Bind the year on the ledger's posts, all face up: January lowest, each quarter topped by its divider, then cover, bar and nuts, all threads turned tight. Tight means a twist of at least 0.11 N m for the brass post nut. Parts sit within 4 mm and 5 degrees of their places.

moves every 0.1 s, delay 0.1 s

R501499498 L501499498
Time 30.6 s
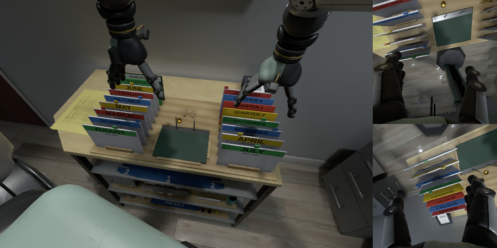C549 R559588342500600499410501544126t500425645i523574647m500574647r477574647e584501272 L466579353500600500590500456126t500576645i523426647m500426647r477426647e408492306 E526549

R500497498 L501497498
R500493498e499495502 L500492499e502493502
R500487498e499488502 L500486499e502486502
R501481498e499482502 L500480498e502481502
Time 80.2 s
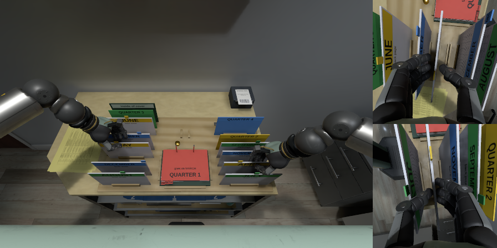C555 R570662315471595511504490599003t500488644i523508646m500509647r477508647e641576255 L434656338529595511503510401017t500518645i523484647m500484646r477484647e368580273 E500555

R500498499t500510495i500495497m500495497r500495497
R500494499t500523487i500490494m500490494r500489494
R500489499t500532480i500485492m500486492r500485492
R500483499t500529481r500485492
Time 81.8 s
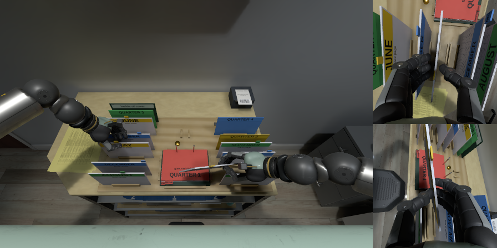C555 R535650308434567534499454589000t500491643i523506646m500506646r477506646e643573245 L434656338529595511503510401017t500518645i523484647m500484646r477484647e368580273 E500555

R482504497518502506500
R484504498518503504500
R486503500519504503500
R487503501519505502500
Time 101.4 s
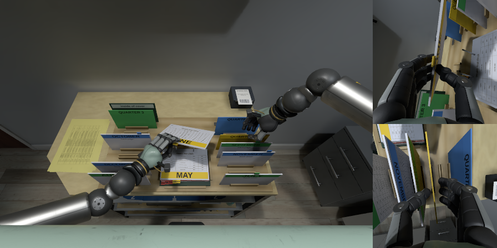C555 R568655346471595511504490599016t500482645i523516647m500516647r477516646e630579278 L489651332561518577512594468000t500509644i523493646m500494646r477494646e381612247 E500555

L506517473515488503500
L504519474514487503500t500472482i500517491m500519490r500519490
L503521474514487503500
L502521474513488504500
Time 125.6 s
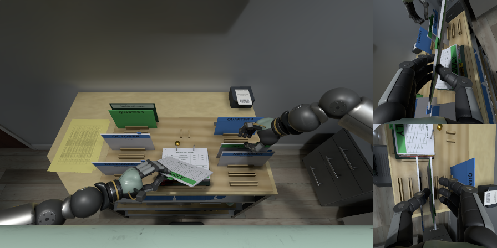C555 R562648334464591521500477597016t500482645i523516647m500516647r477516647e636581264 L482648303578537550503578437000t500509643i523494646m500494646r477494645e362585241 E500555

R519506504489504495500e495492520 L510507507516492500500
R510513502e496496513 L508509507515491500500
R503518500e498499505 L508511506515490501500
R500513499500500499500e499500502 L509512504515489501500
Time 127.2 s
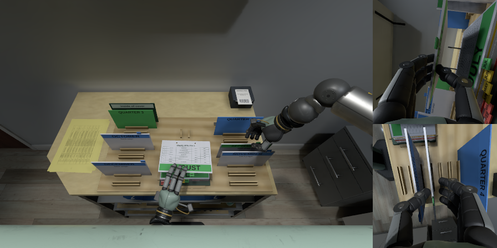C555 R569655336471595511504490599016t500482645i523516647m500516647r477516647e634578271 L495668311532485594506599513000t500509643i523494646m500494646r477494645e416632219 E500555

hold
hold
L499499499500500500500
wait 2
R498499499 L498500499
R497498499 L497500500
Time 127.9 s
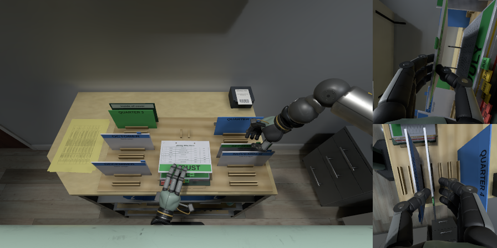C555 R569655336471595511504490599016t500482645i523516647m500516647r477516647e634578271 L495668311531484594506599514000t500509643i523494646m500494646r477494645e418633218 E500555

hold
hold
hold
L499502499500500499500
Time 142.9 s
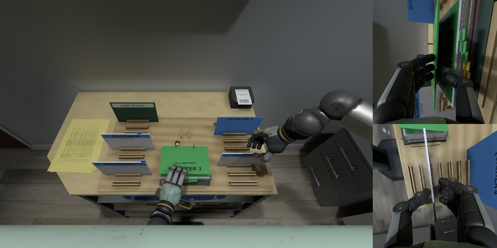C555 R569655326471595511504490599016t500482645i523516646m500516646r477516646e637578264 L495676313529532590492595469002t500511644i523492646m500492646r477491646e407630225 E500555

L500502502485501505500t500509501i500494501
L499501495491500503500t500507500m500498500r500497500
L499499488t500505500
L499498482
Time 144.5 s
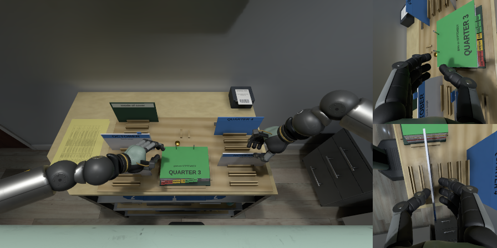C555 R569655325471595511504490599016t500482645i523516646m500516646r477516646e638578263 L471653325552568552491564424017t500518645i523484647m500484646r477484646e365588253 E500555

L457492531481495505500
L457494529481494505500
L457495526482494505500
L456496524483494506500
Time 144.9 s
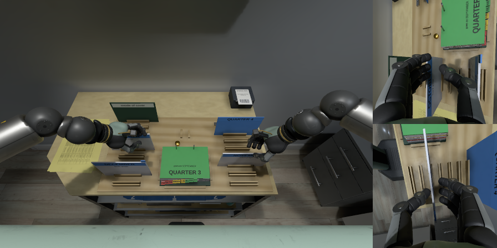C555 R569655325471595511504490599016t500482645i523516646m500516646r477516646e638578263 L453650338544583534494540409017t500518645i523484647m500484646r477484646e365582264 E500555

L457498521484493507500
L464501515485494507500e512494529
L476506508487496506500e511491527
L487512503492498504500e508493519
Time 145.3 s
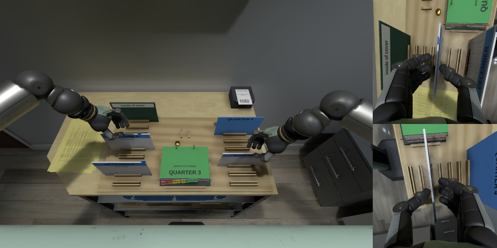C555 R569655325471595511504490599016t500482645i523516646m500516646r477516646e638578263 L434649347533593516501517401017t500518645i523484647m500484646r477484646e369579275 E500555

L496518500e504497509
L500515498e502499504
L500506499
hold
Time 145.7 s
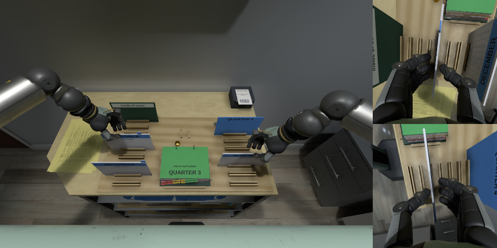C555 R569655325471595511504490599016t500482645i523516646m500516646r477516646e638578263 L431656348530595510502510400017t500518645i523484647m500484646r477484646e371577279 E500555

hold
hold
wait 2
L501499498
hold
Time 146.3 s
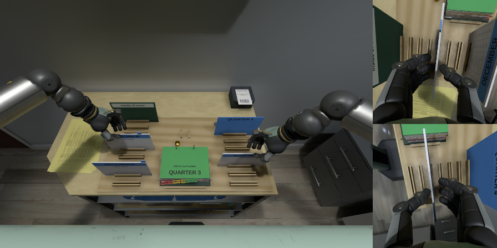C555 R569655325471595511504490599016t500482645i523516646m500516646r477516646e638578263 L431656348530595510502510401017t500518645i523484647m500484646r477484646e371577279 E500555

hold
R500499499 L500512499t500499500i500501500m500501500
L500524499500500501500t500495500i500505500m500504500r500504500
L500518499t500495500m500505500
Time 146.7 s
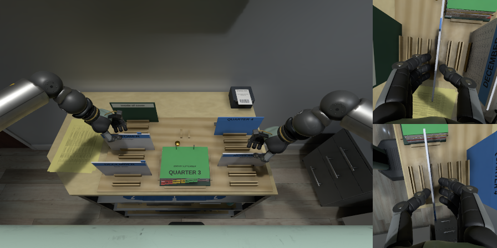C555 R569655325471595511504490599016t500482645i523516646m500516646r477516646e638578263 L431660348529595510502510400016t500518645i523484647m500484646r477484646e371578280 E500555

Lt500495500i500505500m500505500r500504500
L500499499t500495500i500505500m500505500r500505500
Lt500495500i500505500m500505500
Lt500495500i500505500m500505500r500505500
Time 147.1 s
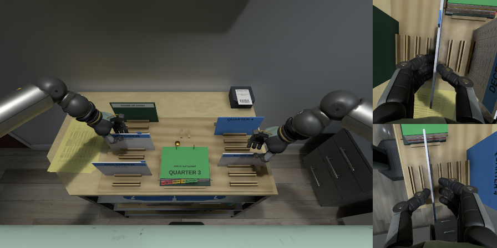C555 R569655325471595511504490599016t500482645i523516646m500516646r477516646e638578263 L431663348529595510502510400004t500512645i523490647m500490647r477489646e372580280 E500555

Lt500497500i500505500m500505500r500505500
Lt500500499i500501500m500500499r500505500
L500499499t500487494i500507497m500506497r500505498
L500495499t500474485i500513493m500512494r500510494
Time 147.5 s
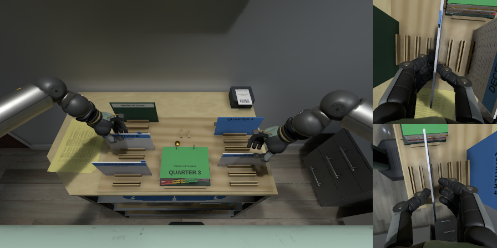C555 R569655325471595511504490599016t500482645i523516646m500516646r477516646e638578263 L431663348529595510502510401001t500511646i523493647m500493647r477493647e372580280 E500555

L500489499t500467478i500518491m500517492r500515491
L500482499i500517491
L501478498501500499500t500469480i500518491m500517492r500516492
L507477499505501496500t500470480
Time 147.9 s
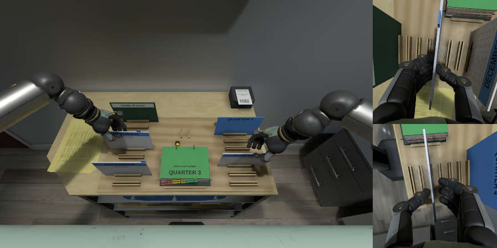C555 R569655325471595511504490599016t500482645i523516646m500516646r477516646e638578263 L431656348529595511502511401000t500508644i523493647m500493646r477493646e371577279 E500555

L513479499509503494500
L517482500513504492500
L519486499515504491500
L520490499516505491500
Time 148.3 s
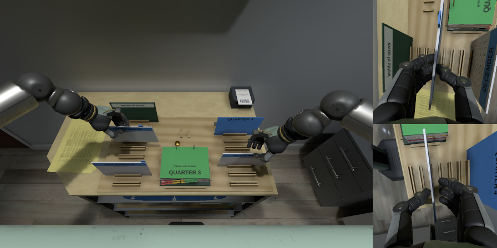C555 R569655325471595511504490599016t500482645i523516646m500516646r477516646e638578263 L438649349540588525499528404000t500508644i523493647m500493646r477493646e366575271 E500555

L520493497516505492500
L521495496517504493500
L522496494517504493500
L524498491517504493500
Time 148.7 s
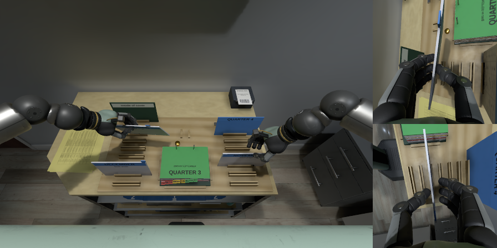C555 R569655325471595511504490599016t500482645i523516646m500516646r477516646e638578263 L448646348552575542497550414000t500508644i523493647m500493646r477493646e362575262 E500555

L527501489518503494500
L529503486518502494500
L530503484518502494500
L531504481519501495500
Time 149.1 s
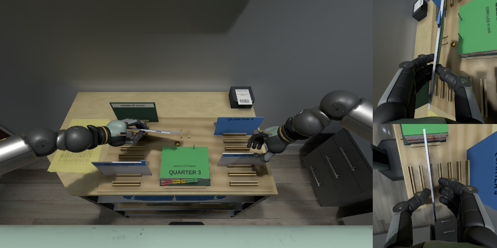C555 R569655325471595511504490599016t500482645i523516646m500516646r477516646e638578263 L459647344559560555499568427000t500508644i523493647m500493646r477493646e362578257 E500555

L531505479519500496500
L530505478518499496500e512531490
L529507476519498497500e517536489
L525509477519496498500t500470481i500519490m500518491
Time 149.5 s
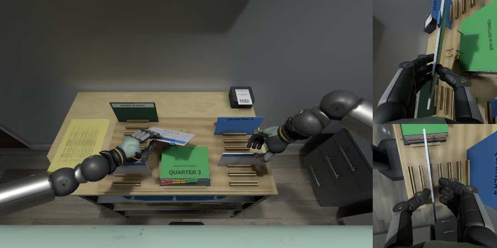C555 R569655325471595511504490599016t500482645i523516646m500516646r477516646e638578263 L472649335562539568503585448000t500508644i523493647m500493646r477493646e365589252 E500555

L524512476518494498500
L522515477518493499500
L521517477518492500500
L521518477517490500500
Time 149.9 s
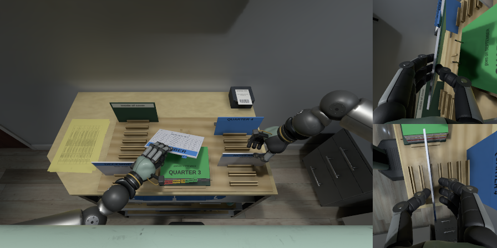C555 R569655325471595511504490599016t500482645i523516646m500516646r477516646e638578263 L482655325556518581508596473000t500508644i523493647m500493646r477493646e376607244 E500555

L520518477516489501500
L519517478515489501500
L518517480513489501500
L515515483511489501500
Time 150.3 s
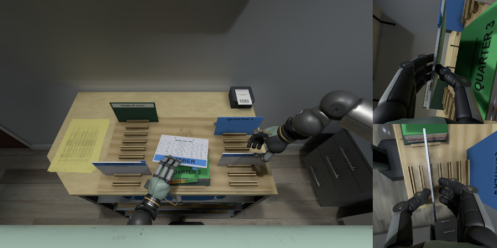C555 R569655325471595511504490599016t500482645i523516646m500516646r477516646e637578264 L491663316542499591509600497000t500508644i523493647m500493646r477493646e395624233 E500555

L510511488509491501500
L506508493506494501500
L502506497504496500500
L499503499502498500500
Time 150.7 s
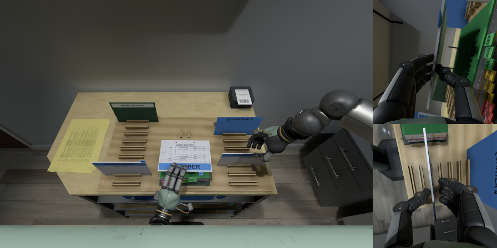C555 R569655326471595511504490599016t500482645i523516646m500516646r477516646e637578264 L495667312531488594507599510000t500508644i523493647m500493646r477493646e412632226 E500555

hold
hold
hold
hold
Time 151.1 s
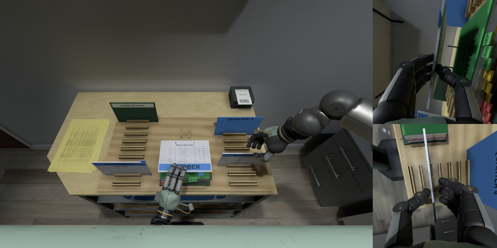C555 R569655326471595511504490599016t500482645i523516646m500516646r477516646e637578264 L495668312530487594507599511000t500508644i523493647m500493646r477493646e415633225 E500555

hold
hold
L498499499
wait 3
L499502499499500500500t500471481i500519489
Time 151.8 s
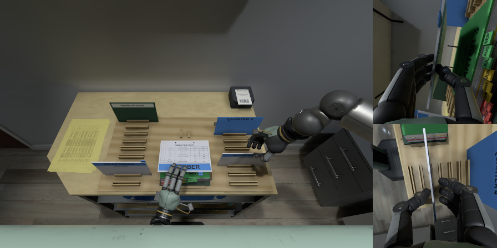C555 R569655326471595511504490599016t500482645i523516646m500516646r477516646e637578264 L495668312530487594507599511000t500508644i523493647m500493646r477493646e415633225 E500555

L499504498498500500500
L499506498
L499507499
L499507499
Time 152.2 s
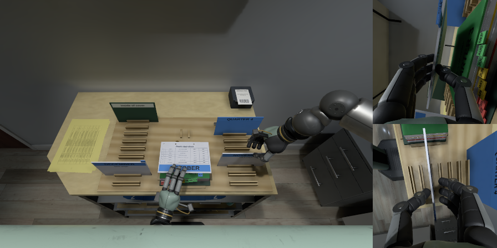C555 R569655326471595511504490599016t500482645i523516646m500516646r477516646e637578264 L495670311530489595507599509000t500508644i523494646m500493646r477493646e415633225 E500555

L499507499
L499504499500501499500
hold
L499499499500500500500
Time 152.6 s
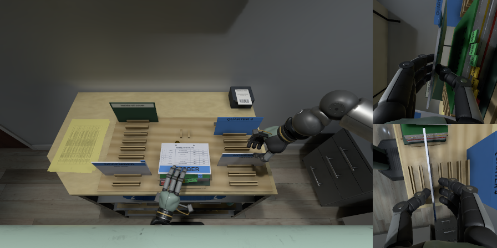C555 R569655326471595511504490599016t500482645i523516646m500516646r477516646e637578264 L494672311531489594507599509000t500508644i523494646m500493646r477493646e416633225 E500555

hold
R499501499t500501500i500499500m500499500 L500499499499500500500t500478488i500515493m500514494r500513494
R499512498t500504500i500496500m500496500r500496500 L500500500494500502500t500492497i500505498m500505498r500505498e490498504
R499522498 L499501501488500505500t500501500i500499500m500499500r500499500
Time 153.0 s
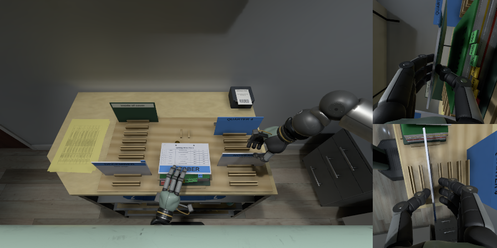C555 R569656326471595511504490599015t500482645i523516646m500515646r477515646e637578264 L495672311531491595507600507000t500508644i523493647m500493646r477493646e416633225 E500555

R499517498t500504500i500496500m500496500 L499501501485500506500
R498505499t500504500i500496500m500496500r500496500 L499500500484500506500t500500499i500500499
Rt500504500i500496500m500496500r500496500 L499501500484500506500t500500499i500500499m500499499r500499499
Rt500504500i500496500m500496500r500496500 L500502502484500506500t500502500i500498500m500497500r500497500
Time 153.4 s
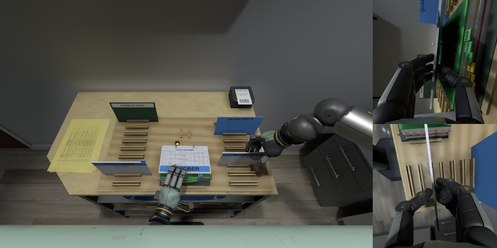C555 R569662325471595510504490599006t500487645i523511646m500511646r477511646e636581263 L495674312531516594497599484002t500511645i523491647m500492647r477492646e409631226 E500555

Rt500504500i500496500m500495500r500496500 L501502503484500506500t500507499i500492499m500493500r500493500
Rt500504500i500496500m500495500r500496500 L500502503484500506500t500508500i500492500
Rt500505498i500498499m500498499r500498499 L500502502485500506500t500508500i500495500m500495500r500495500e500500508
R500498499t500517491i500492496m500492496r500492496 L500501501486499505500t500506500
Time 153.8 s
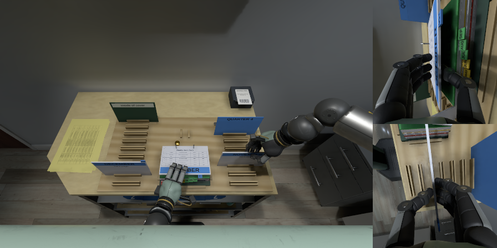C555 R569662325471595511504490599000t500489645i523507647m500507647r477508647e636581263 L495675313528541587488591461014t500517644i523484646m500486646r477486646e406630227 E500555

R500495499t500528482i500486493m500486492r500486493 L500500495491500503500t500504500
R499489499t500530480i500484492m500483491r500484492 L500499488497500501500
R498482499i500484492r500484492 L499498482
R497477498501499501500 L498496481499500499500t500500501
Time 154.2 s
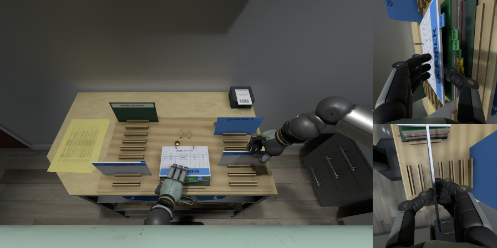C555 R569659325471595511504490599000t500492643i523507646m500507646r477507646e637580263 L495676310526551582484586451021t500522644i523484646m500484646r477484646e406630227 E500555

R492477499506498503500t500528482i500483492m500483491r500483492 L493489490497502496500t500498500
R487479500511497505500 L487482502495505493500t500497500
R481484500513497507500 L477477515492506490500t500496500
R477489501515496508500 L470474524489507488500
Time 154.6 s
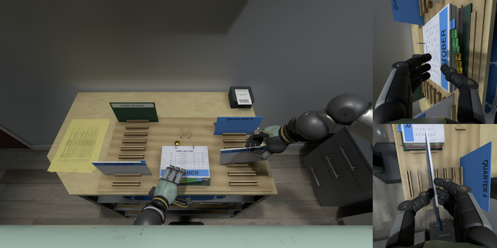C555 R565650326465592520502479598000t500492643i523507646m500507646r477507646e639575260 L491671308533554577488584446019t500521645i523484646m500484646r477484646e398626227 E500555

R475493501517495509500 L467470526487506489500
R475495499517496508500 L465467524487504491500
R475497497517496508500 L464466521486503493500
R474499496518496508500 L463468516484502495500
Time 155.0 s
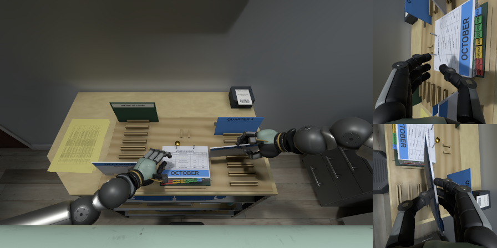C555 R554647326453580538500456590000t500493643i523505645m500508647r477505645e643572251 L478657319547561564496573432017t500518645i523484646m500484646r477484646e374605242 E500555

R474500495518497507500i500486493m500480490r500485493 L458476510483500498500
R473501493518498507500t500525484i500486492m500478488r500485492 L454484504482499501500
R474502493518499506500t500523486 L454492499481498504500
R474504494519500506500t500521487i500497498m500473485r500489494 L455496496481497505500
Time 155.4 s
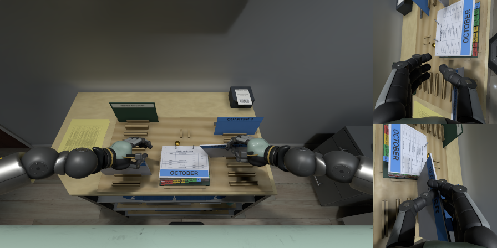C555 R543647325445562555501434575000t500497641i523493639m500511648r477503644e643574246 L459648323547575547497555416017t500518645i523484646m500484646r477484646e361579251 E500555

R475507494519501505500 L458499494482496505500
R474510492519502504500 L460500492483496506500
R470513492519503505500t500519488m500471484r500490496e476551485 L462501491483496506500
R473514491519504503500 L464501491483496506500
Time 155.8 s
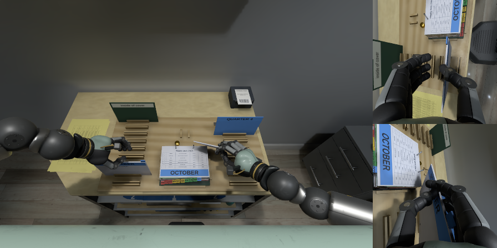C555 R533650323444542571506416554000t500498641i523492639m500512648r477503644e638589240 L441648320537588528499531405017t500518645i523484646m500484646r477484646e358569253 E500555

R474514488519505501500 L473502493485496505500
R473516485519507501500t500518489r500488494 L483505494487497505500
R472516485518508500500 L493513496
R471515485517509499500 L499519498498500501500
